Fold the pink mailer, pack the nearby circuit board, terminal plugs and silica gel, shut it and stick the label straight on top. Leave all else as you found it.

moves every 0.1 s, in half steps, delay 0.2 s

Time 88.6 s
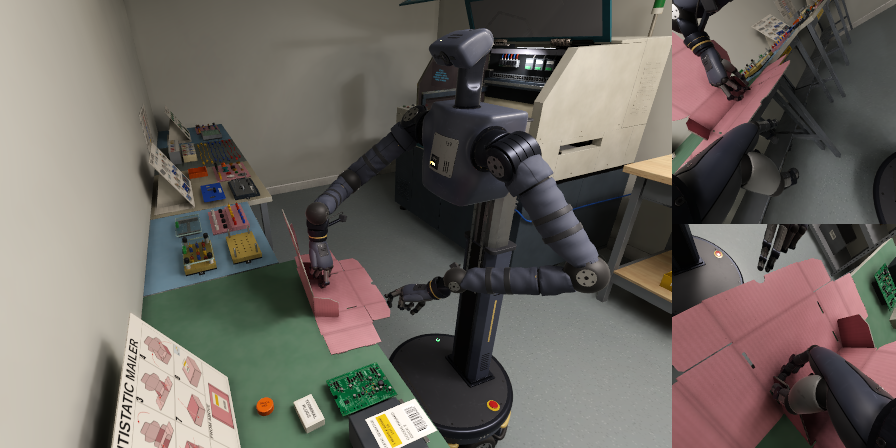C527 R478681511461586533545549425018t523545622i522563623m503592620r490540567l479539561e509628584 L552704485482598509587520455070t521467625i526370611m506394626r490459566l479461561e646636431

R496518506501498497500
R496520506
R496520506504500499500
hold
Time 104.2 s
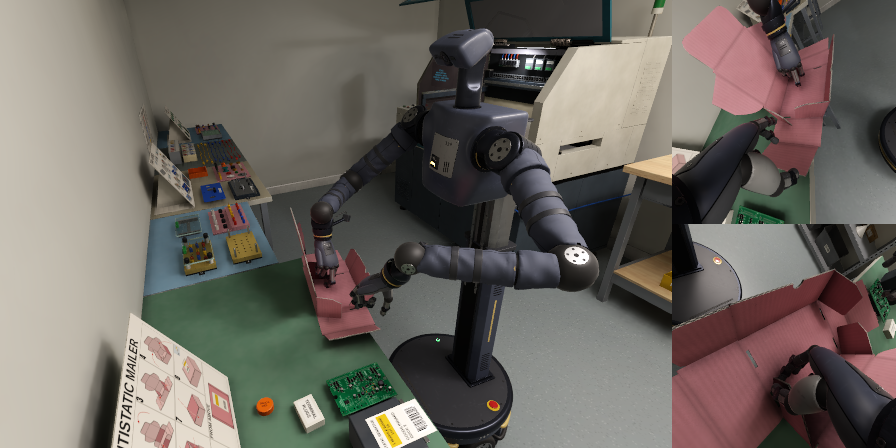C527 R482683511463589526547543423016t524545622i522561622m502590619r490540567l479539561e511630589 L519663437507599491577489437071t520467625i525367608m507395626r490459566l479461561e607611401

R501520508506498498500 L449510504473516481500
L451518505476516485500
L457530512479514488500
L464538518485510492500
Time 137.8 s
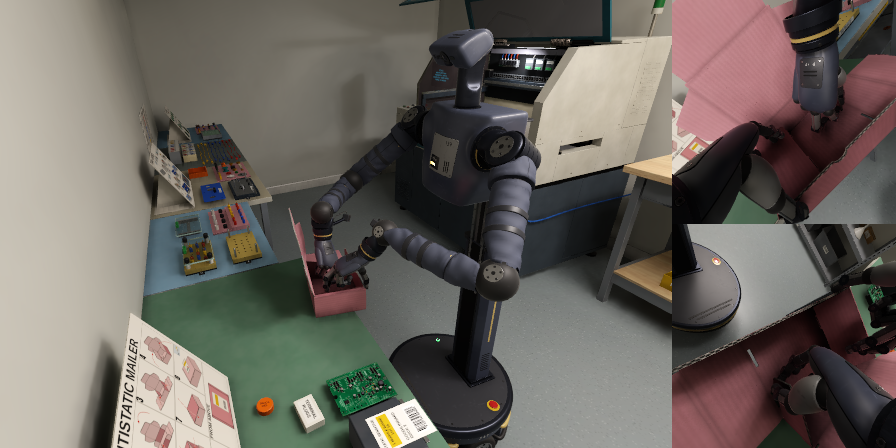C527 R482683511463589526548542423016t524545622i522561622m501590618r490540567l479539561e511630589 L504672476497600502600503492096t516508622i523394624m506392625r490459566l479461559e586625414

L511504482496538501500t499499501
L509504482496538501500t500501500
L505506484498538501500t500503500m500504501
L501506483499536503500t500504500
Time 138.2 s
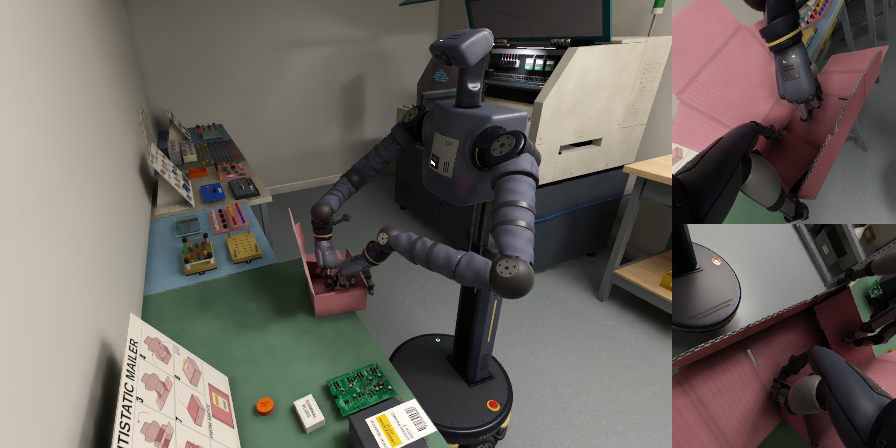C527 R482683511463589526548542423016t524545622i522561622m501590618r490540567l479539561e511630589 L507672472495600499593504465096t515508623i523394624m506392625r490459566l479461559e590618407

L496504482499536504500m500504501
L496504482499538504500
L494506483499538504500
L491506486499536504500
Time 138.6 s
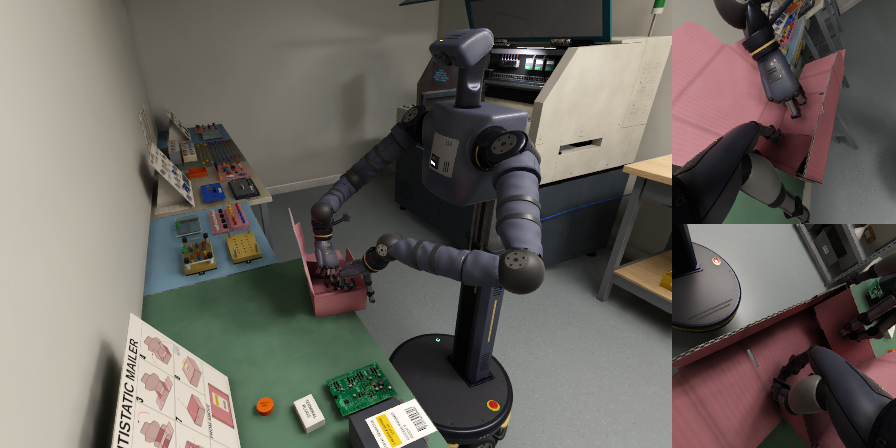C527 R482683511463589526548542423016t524545622i522561622m501590618r490540567l479539561e511630589 L507672469491600499579506440096t515512623i523394624m506393625r490459566l479461559e590611404

L487506485500536506500
L485506486501538508500
L484506488502538508500m501503500
L484508488503536510500
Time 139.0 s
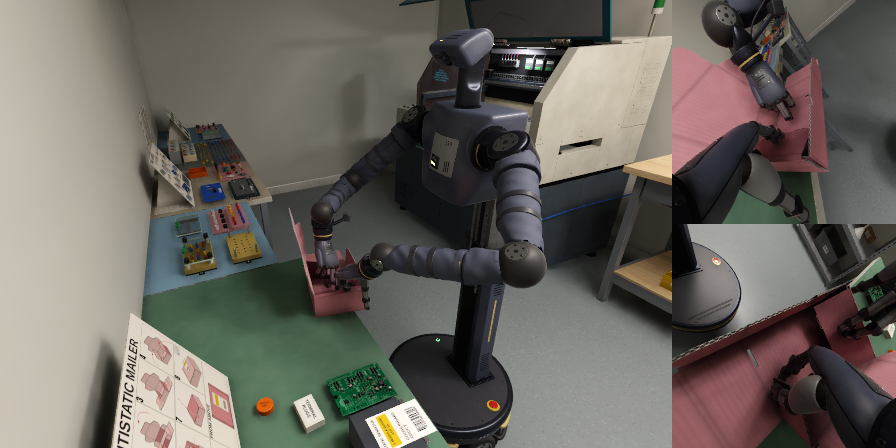C527 R482683511463589526548542423016t524545622i522561622m501590618r490540567l479539561e511630589 L506673466487599502559510420096t515512623i523394624m506394626r490459566l479461559e588608402

L482510491504536511500
L483512493506534513500
L484510495506528513500m500501500
L486508496503522510500
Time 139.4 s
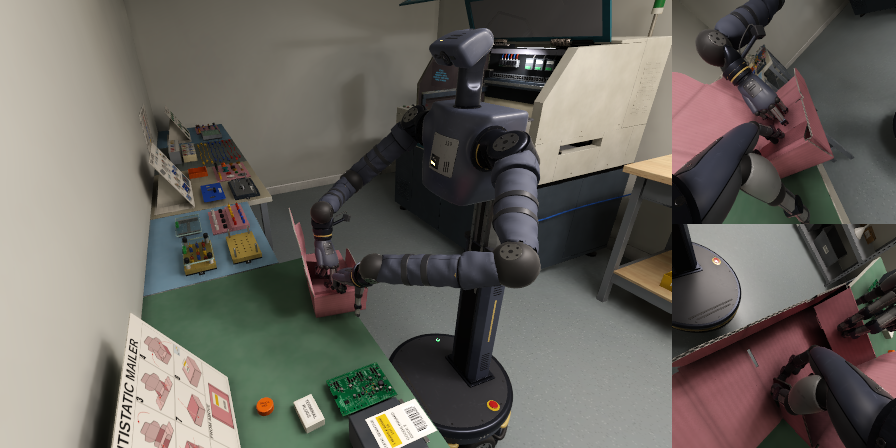C527 R482683511463589526548542423016t524545622i522561622m501590618r490540567l479539561e511630589 L502674464480598509534516407096t515512623i523394624m507396625r490459566l479461559e586611405

L491506497502514506500i500501500m500499500
hold
Li500502501m500499500
Li500504502m500499500
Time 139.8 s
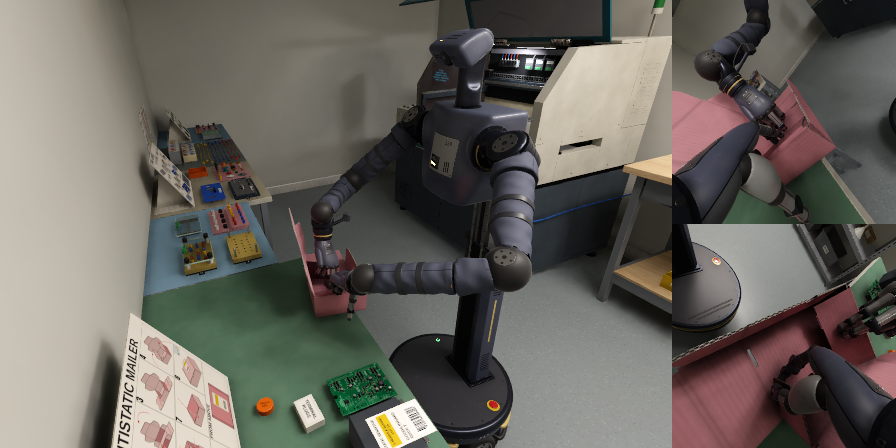C527 R482683511463589526548542423016t524545622i522561622m501590618r490540567l479539561e511630589 L500675464476596516520521404096t515512623i523394624m507395625r490459566l479461559e585614407

Lt501495501
Lt502487502
Lt503478503
Lt503466504
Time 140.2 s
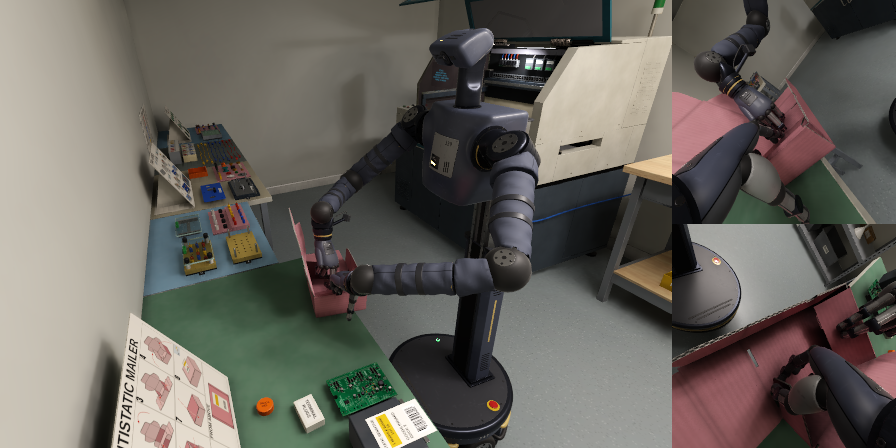C527 R482683511463589526548542423016t524545622i522561622m501590618r490540567l479539561e511630589 L500675464476596516520521404096t516510623i523395624m507394625r490459566l479461559e584614407

Lt502476503
Lt501484501
Lt502485497
Lt502485497
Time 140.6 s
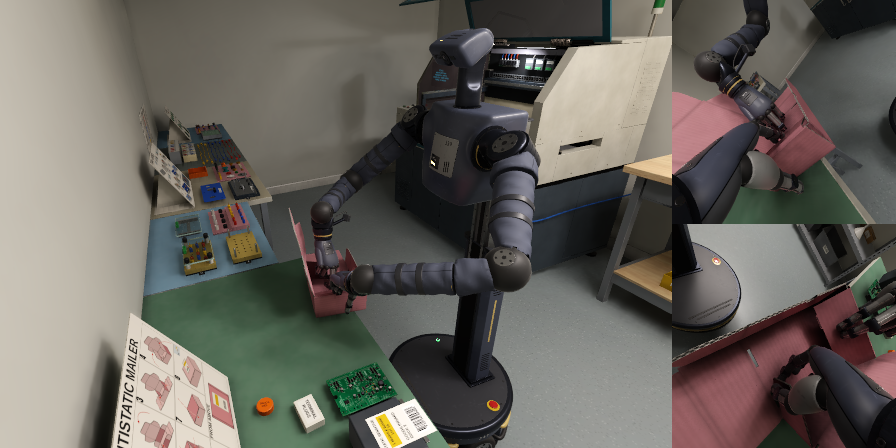C527 R482683511463589526548542423016t524545622i522561622m501590618r490540567l479539561e511630589 L500675464476596516520521404068t519477628i523395625m507394625r490459566l479461559e584614407

hold
hold
L500506506495500504500
L502508514488498508500
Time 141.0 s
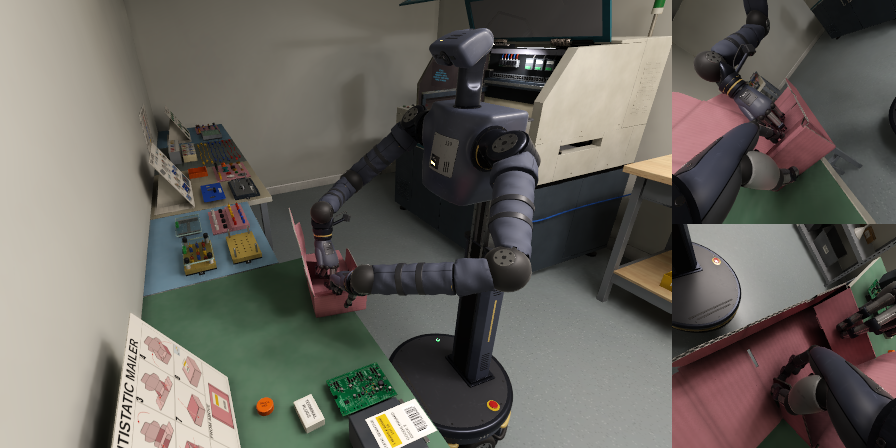C527 R482683511463589526548542423016t524545622i522561622m501590618r490540567l479539561e511630589 L500675464476596516520521404053t521462625i523395625m507394625r490459566l479461559e584614407

L504510520480498511500
L505510522475498514500
L504510518472498511500e487478494
L501512510469500508500t500498498
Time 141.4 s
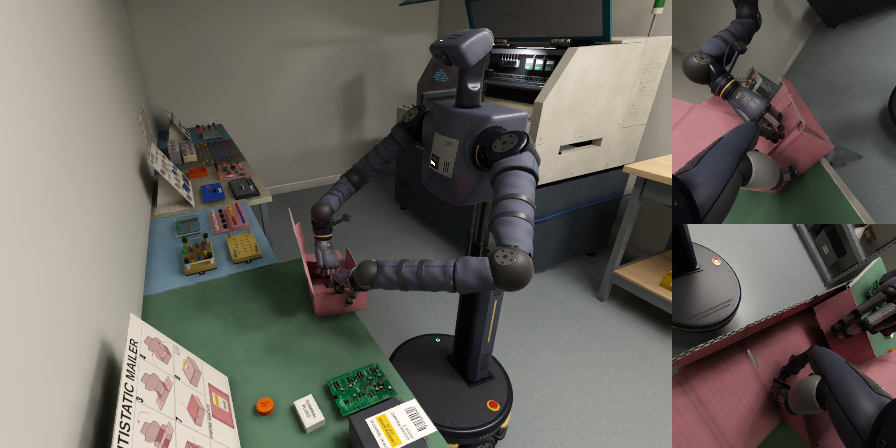C527 R482683511463589526548542423016t524545622i522561622m501590618r490540567l479539561e511630589 L501677467469595505520512403052t521462625i523396625m507394625r490459566l479461559e585612405

L498514507468502504500t499498498
L496514506468500500500t498499498
L495512504474500498500t498495497
L494512502480500498500t498490496
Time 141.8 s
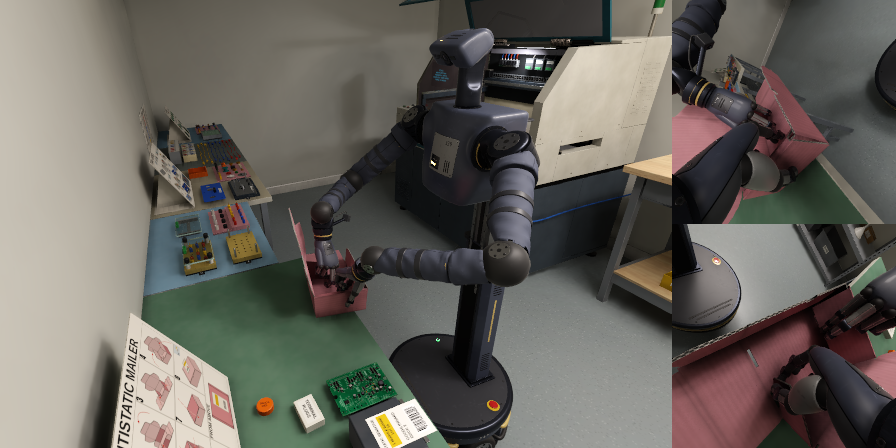C527 R482683511463589526548542423016t524545622i522561622m501590618r490540567l479539561e511630589 L501678468464592484520491402054t519464625i523396625m507394625r490459566l479461559e580609406

Lt499483493
hold
hold
hold
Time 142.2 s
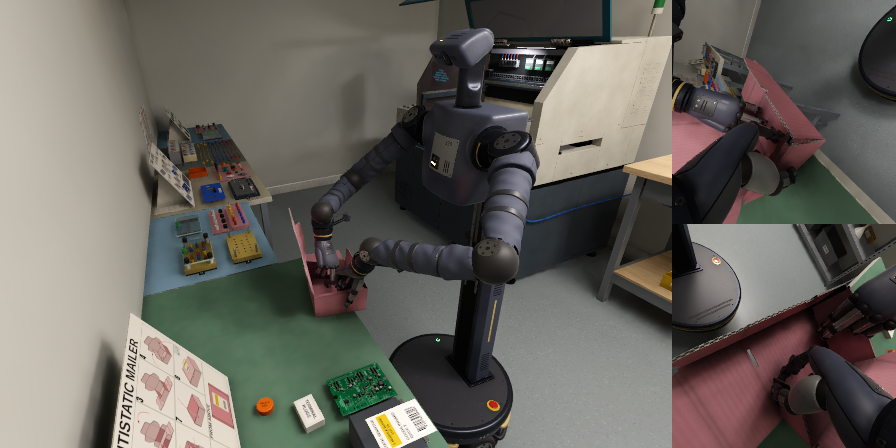C527 R482683511463589526548542423016t524545622i522560622m501590618r490540567l479539561e511630589 L501679468464589473520479404053t518463623i523396625m507394625r490459565l479461559e578609407

Li498499499m497507500
Li498501500m497519501
Lm498519500
Li499501500m498515501
Lm500519498
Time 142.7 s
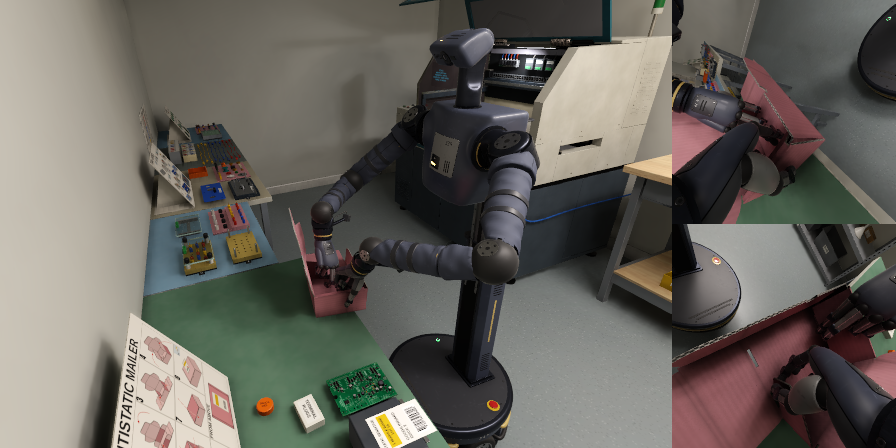C527 R482683511463589526548542423016t524545622i522560622m501590618r490540567l479539561e511630589 L501679468464589473520479404047t519462623i522396624m504404626r490459565l479461559e577609407

Lm500519497
Lm501518496
Lm501518494
Lm501517493
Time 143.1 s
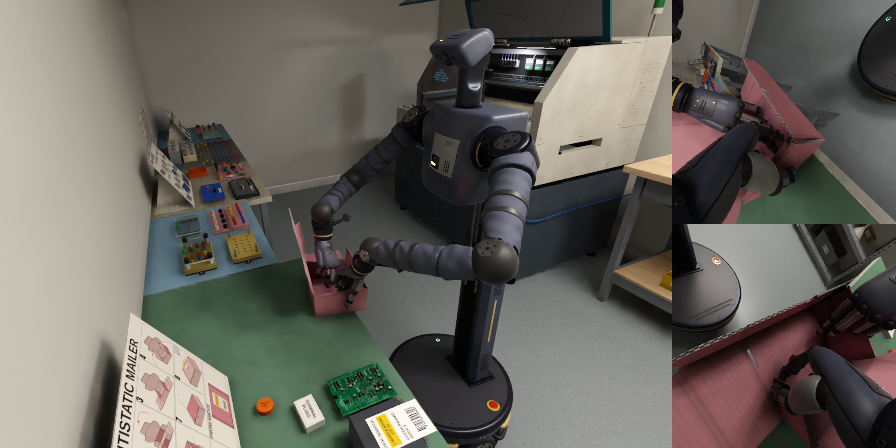C527 R482683511463589526548542423016t524545622i522561622m501590618r490540567l479539561e511630589 L501679468464589473520479404038t518462623i521396624m503423624r490459565l479461559e577609407

Lm501516493
hold
hold
hold
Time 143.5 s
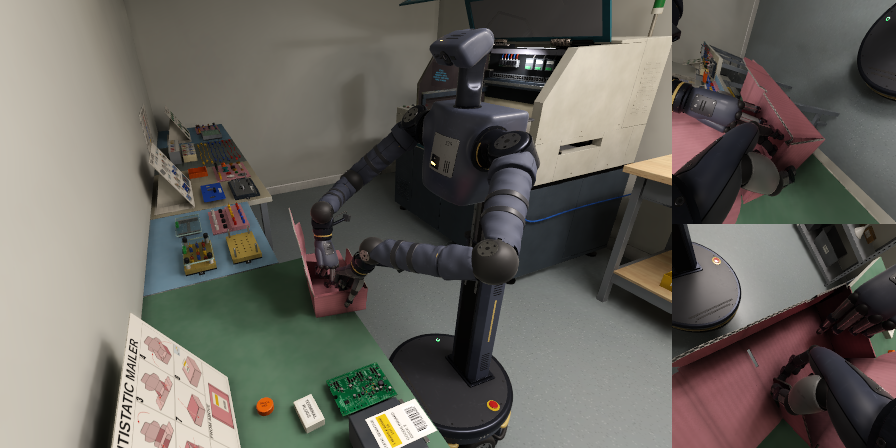C527 R482683511463589526548542423016t524545622i522561622m501590618r490540567l479539561e511630589 L501679468464589473520479404030t518462623i521396624m504438619r490459565l479461559e577609407

L496504501504500499500t497509501i503508501m502490506
L496504499506500500500
L496502499509500501500i502507500r500501501
L497500497509500501500t498505501i500506500
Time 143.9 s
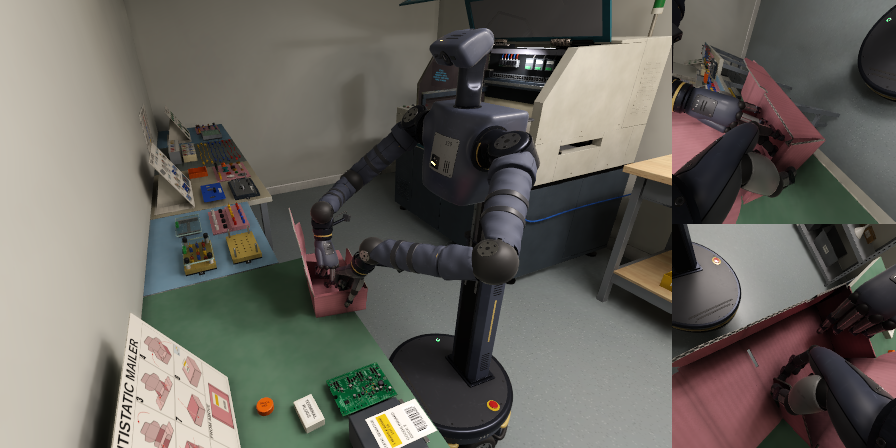C527 R482683511463589526548542423016t524545622i522561622m501590618r490540567l479539561e511630589 L501679468464590474520481404036t517468623i523403625m505431624r490459565l479461559e578609407

L496500495509500501500t499504500i500506500
L496498495509500501500t500503500i500507500m501500500
L496498495507500502500t500502500i500506500
L497498497507498502500t500503500i500506500
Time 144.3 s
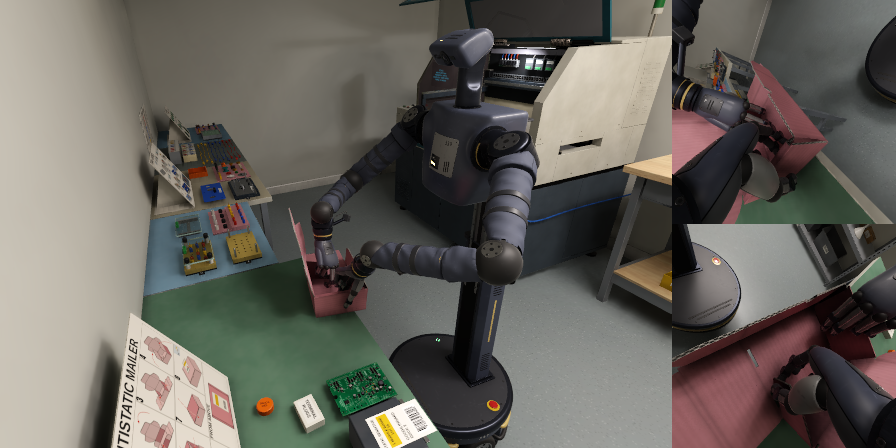C527 R482683511463589526548542423016t524545622i522561622m501590618r490540567l479539561e511630589 L501678468462591480520487403040t515473624i524410625m506426625r490460566l479461559e580609406

L497498497509498501500i500506501m500501500
L497498499509500501500t500503500i500506500
L499498496506500500500t500503500i500505500
L499498496506500500500i500505500
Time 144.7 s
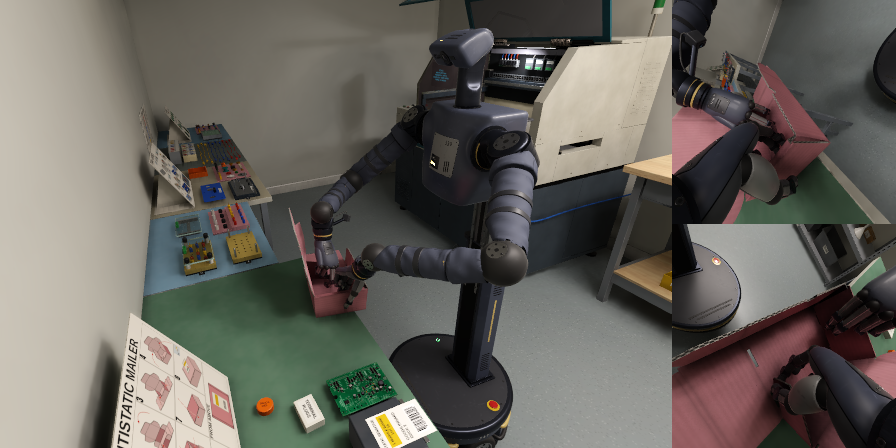C527 R482683511463589526548542423016t524545622i522561622m501590618r490540567l479539561e511630589 L501678468461591486521493402040t515476624i524418626m507425626r490460566l479461559e582609405

L497500499t500502500i500505500
Lt500502500i500505500
Lt501494499i500503499m499505498
Lr500500499l500500499
